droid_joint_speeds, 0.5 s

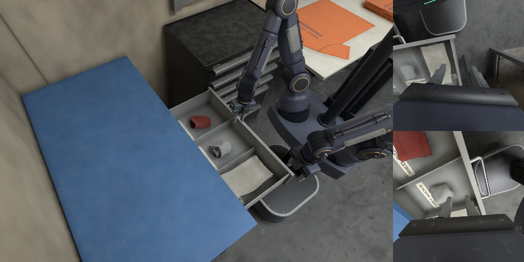R joints 29 15 15 137 -42 23 -50, 317 -258 891, 13 9 -99, -94 31 -10, 31. L joints -46 22 -25 121 -13 47 16, 343 106 970, 0 0 -100, 26 97 0, 61. Torso joints 530. Base. Camera 905 190 1836, -33 -45 -83, -83 56 2

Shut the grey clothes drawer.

[1.26, -0.09, 0.38, 0.32, 0.39, -0.44, -1.64, 0.72, 0.00, 0.00, 0.00, 0.00, 0.00, 0.01, 0.00, 0.45, 0.000, 0.000, 0.000, 0.000]
